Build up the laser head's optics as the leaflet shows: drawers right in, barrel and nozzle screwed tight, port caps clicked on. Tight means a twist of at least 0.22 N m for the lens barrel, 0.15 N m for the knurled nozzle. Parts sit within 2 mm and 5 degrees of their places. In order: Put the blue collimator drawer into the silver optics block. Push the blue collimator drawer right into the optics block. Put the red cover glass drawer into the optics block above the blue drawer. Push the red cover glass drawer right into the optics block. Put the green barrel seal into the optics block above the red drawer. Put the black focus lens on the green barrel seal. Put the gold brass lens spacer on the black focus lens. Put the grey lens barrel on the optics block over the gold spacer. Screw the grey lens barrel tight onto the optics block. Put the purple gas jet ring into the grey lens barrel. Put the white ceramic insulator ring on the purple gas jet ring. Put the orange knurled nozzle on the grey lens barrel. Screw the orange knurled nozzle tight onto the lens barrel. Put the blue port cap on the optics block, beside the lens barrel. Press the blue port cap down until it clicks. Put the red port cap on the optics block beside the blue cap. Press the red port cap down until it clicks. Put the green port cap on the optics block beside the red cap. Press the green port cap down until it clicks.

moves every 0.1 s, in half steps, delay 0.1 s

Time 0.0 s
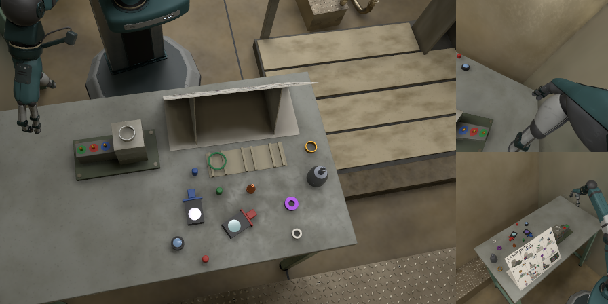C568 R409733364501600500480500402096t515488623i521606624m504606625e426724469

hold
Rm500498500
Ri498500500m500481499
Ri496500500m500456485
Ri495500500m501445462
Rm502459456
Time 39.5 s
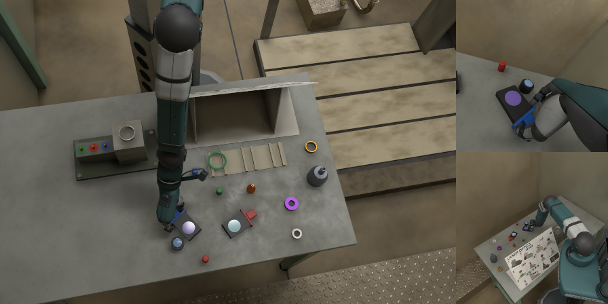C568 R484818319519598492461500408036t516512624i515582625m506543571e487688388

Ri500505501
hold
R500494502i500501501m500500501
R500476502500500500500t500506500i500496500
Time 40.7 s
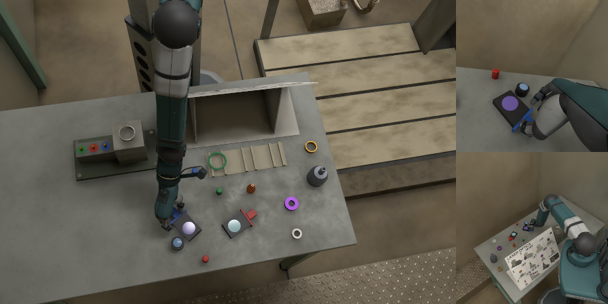C568 R485815319526595485451500413025t517523622i515582625m506543574e487685388

R502532508t498476502
Rt496475501
Rt495476501
R492532510t493478500
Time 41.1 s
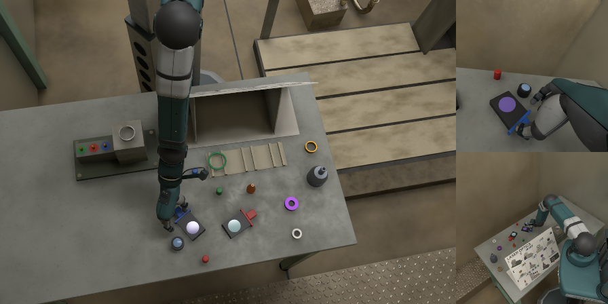C568 R486818320526596486452500412048t515499625i516580626m506543574e488687388

Rt499505500
Rt501514500
R500500498500500500500t501517500 B500500500
Rt500516499i498502499
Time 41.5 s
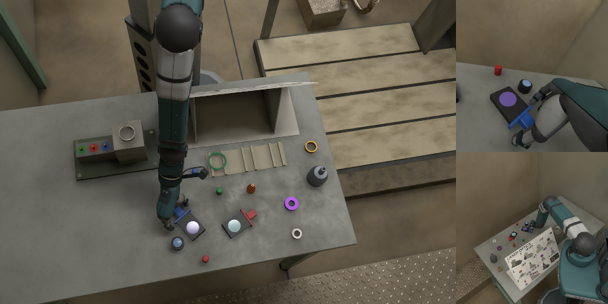C568 R486818320526595485452499412039t515509624i515581626m506543574e487688388

Rt500512499
hold
Ri500499500
hold
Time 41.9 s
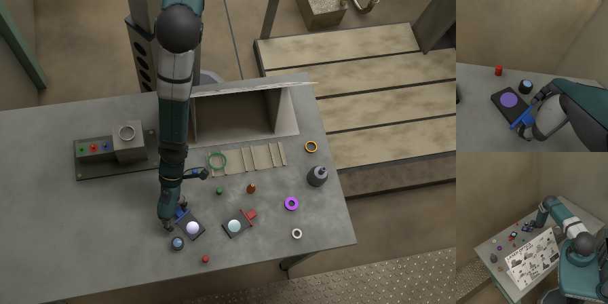C568 R486818320526596485452500412031t516516624i514582625m506543574e487688388

Rt499501500
R500500500t499500501
Rt499499501
Rt499498501
Rt499497500
Rt499490500i501507500
R496506503t499488500
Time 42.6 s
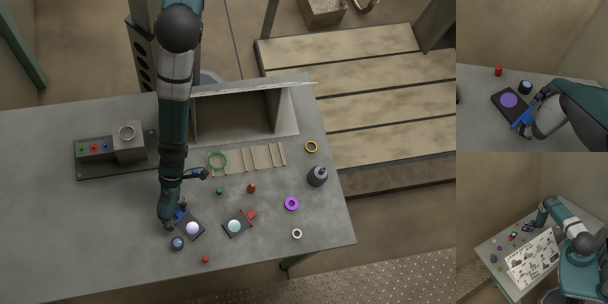C568 R486818319526596485452499412034t515514624i515583625m506543574e487688388

R495504503502500500500t499488500
R497492505t498490499
R502476502497504496500t498492499
R515466495489512488500t500499500
